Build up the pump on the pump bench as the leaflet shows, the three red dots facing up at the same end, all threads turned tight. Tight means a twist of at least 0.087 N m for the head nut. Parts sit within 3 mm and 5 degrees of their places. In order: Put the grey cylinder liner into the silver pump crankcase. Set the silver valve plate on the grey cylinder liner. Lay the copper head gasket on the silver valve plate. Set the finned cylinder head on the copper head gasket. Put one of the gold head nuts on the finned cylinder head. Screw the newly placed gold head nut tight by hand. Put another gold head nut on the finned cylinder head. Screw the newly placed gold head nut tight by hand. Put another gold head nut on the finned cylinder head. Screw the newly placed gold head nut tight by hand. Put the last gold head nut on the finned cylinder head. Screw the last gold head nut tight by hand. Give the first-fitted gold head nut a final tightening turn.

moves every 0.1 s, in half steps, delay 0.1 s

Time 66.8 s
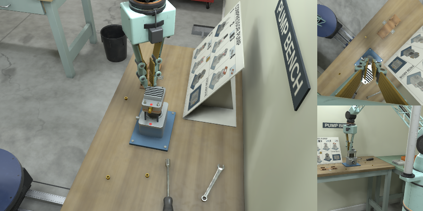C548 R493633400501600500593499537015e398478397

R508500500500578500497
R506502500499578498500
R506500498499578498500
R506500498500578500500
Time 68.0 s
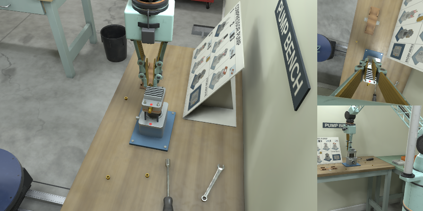C548 R495634401500600500600500499015e399479397

R495500497500434500494
R500500500500490500500
R505500503501550502500
R507500502501576502497
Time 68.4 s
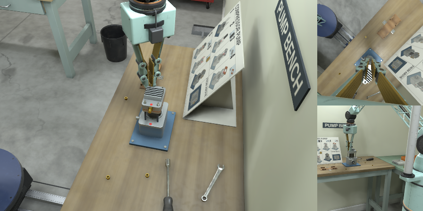C548 R493634400501600500593499537010e398478397

R506500500500578500500
R506500500499578498500
R506500498499578498500
R506500498499578498500
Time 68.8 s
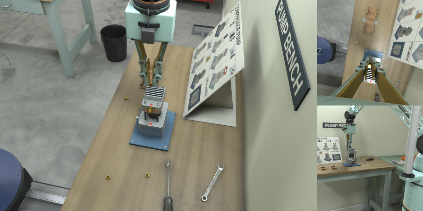C548 R495634400499600500598501479010e400480397

R505500496501572498500
R503500497501544498500
R500500500
hold
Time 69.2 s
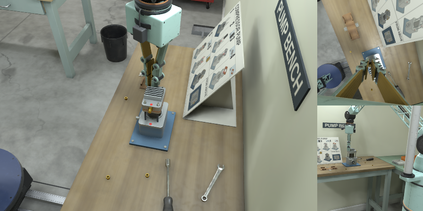C548 R496634400500600500576500435009e400480396

R498500501500500500500
hold
R499500502500494500505
R497500503500466500500
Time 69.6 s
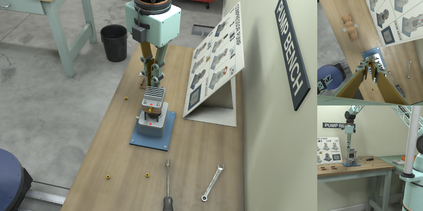C548 R496634400500600500576500435009e400480396

R495500504500436500500
R493500504501424502500
R492500502499422502500
R492500500500422500500
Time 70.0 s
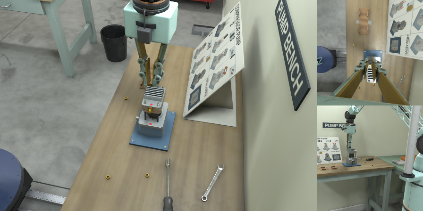C548 R495634401500600500597500477015e400480397

R492498500500424500500
R493498498500424500500
R496500499500434500494
R499500498500490500500
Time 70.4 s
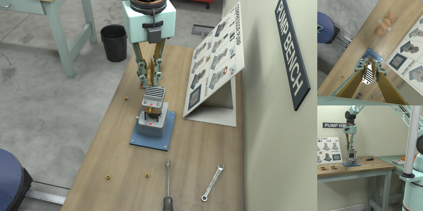C548 R494633401500600500594500535015e399478397

R504500501500548500500
R507500502500574500497
R509500502500580500500
R508500500500578500500
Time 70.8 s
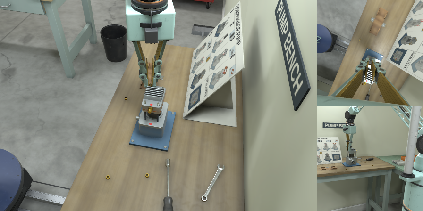C548 R495633401500600500600500502010e399479397

R506500498502578499500
R505500496501576498500
R505500496499566498505
R500500500499510498500
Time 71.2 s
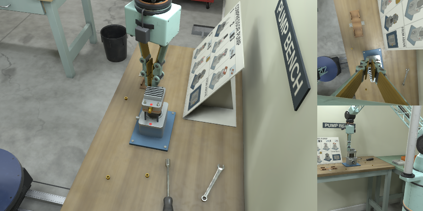C548 R496633400500600500584501446009e400480396

R495500504499452498500
R493500504499426498500
R492500502500420500500
R492500500500422500500
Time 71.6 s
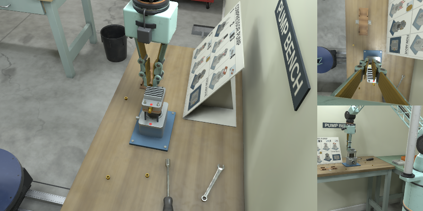C548 R495634401500600500597500477015e400479397

R494500500500424500500
R494500500498422501500
R495500497498434501494
R498498501500490500500
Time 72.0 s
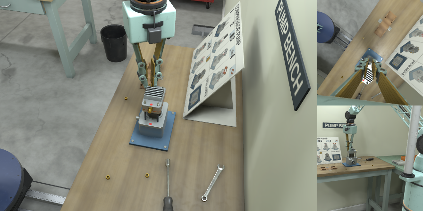C548 R494634400500600500594500535015e399478397

R504500501501548502500
R507500502501574502497
R508500500500580500500
R508500498499580498500
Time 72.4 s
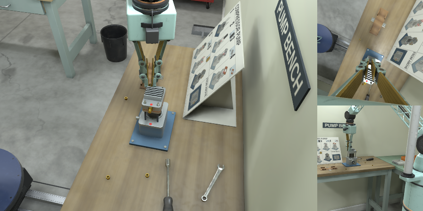C548 R495634401499600500600501502010e400479397

R506500498499578498500
R505500496499578498500
R505500496499566498505
R500500500499510498500
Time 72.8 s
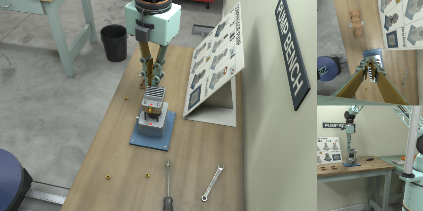C548 R496634400499600500584501445009e400480397

R494500502499452498500
R492500502500426500500
R494498502500420500500
R492500502500422500500
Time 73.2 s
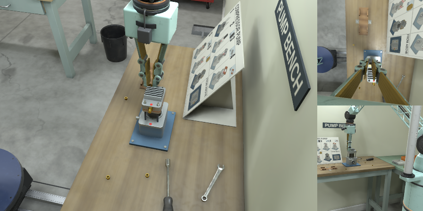C548 R495634400500600500597500477015e400480397

R492500500500422500500
R494500500500422500500
R494498500500434500494
R498498501500490500500
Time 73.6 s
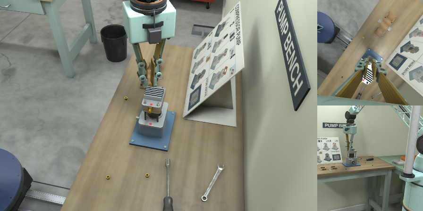C548 R494634400500600500594500535015e399478397

R504500501500550500500
R508502500501576502500
R508502500500578500497
R508502498499578498500
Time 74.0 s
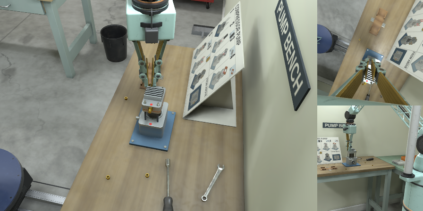C548 R495633401499600500600501501010e399479397

R506502498499578498500
R505502496501576498500
R505502496501566498505
R499502498500512500500
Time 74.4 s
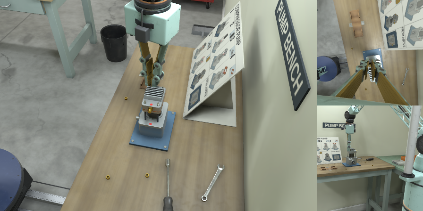C548 R496633400500600500584500446010e400480397

R494502502498452501500
R493500504500424500500
R493498504500420500500
R494500500500422500500
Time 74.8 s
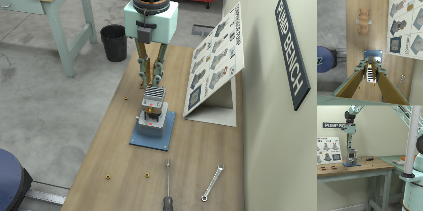C548 R495634401500600500597500477015e400480397

R492500500500424500500
R493500498500424500500
R494500500500428500500
R496500499500456500500
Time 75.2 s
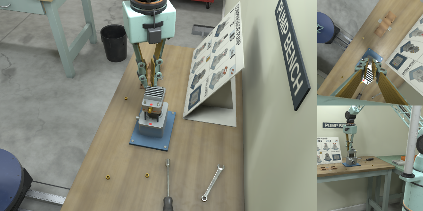C548 R494634400500600500593500536015e399478397

R499498498500486500500
hold
R500500500
R501502502500506500494
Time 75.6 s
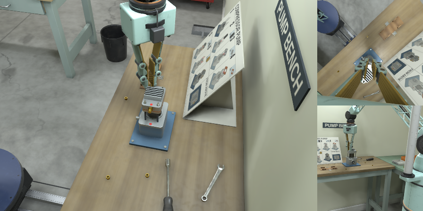C548 R493633400500600500588500547015e398478397

R502500501500534500500
R507500502500564500500
R507500502500576500500
R506500500500578500497
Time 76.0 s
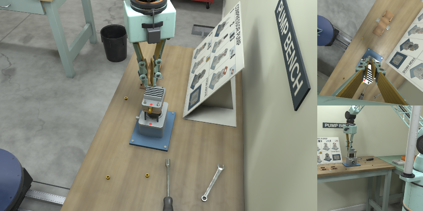C548 R494633401500600500599500516010e399479397

R506500500500578500500
R506500498499576498500
R505500496501576498500
R505500496501566498505
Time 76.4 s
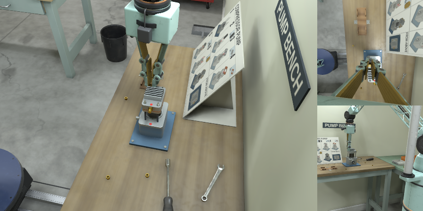C548 R496633400500600499591500458010e400480397

R500500500500512500500
R495500504500452500500
R492500502499424498500
R494500502499420498500
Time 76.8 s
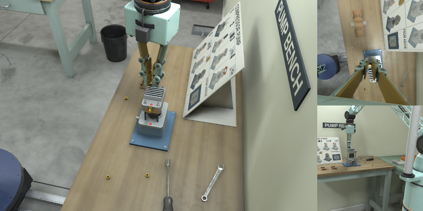C548 R495634400500600500593500462015e400480397

R492500502500422500500
R492500500500424500500
R493500498500424500500
R495498497498434501494
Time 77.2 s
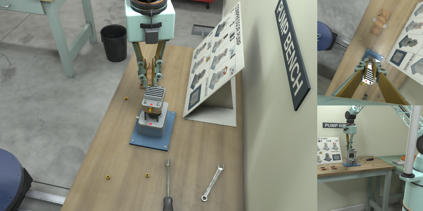C548 R494634401501600500598499522015e399479397

R500500500498490501500
R505500503500548500500
R507500502501574502500
R508500500500578500497
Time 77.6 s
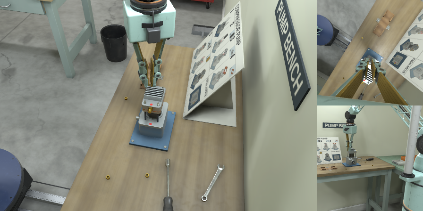C548 R494633401500600500599500517010e399478397

R506500500501578498500
R506500498501578498500
R506500498500578500500
R505500496500566500505
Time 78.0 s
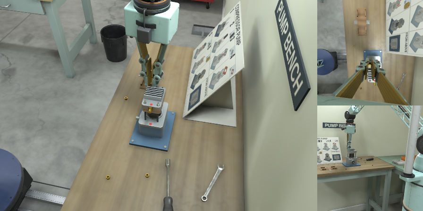C548 R496633400499600500591500458009e400480397

R500500500499510498500
R495500504499452498500
R493500504499426498500
R494500502500422500500
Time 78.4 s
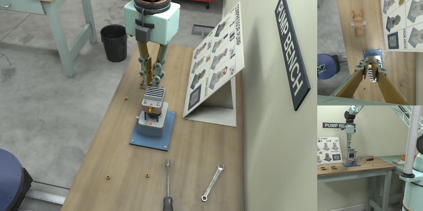C548 R495634401500600500593500462015e400480397

R492500500500422500500
R492500500500422500500
R491498498500422500500
R495500497500434500494
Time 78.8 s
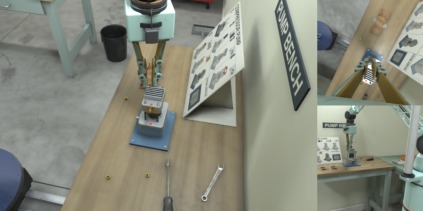C548 R494633401500600500598500522015e399479397

R500500500501490502500
R505500503501550502500
R509500502500574500500
R508500500500578500497
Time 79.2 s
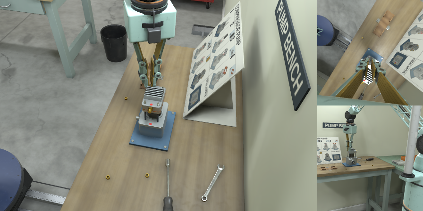C548 R494633401500600500599500517010e399479397

R508500500499578498500
R506500498499578498500
R505500496501578498500
R505500496501566498505
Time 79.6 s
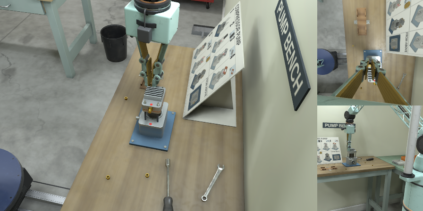C548 R496633400499600500591500457009e400480397

R500500500499510498500
R495500504500452500500
R492500502500426500500
R494500502500420500500
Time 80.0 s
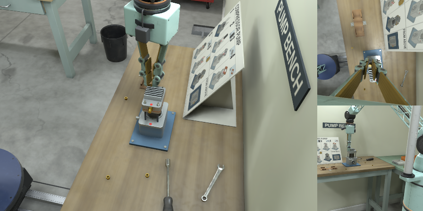C548 R495633400500600500592500462015e400480397

R492500502500422500500
R492500500500424500500
R491500498500422500500
R493500498500434500494
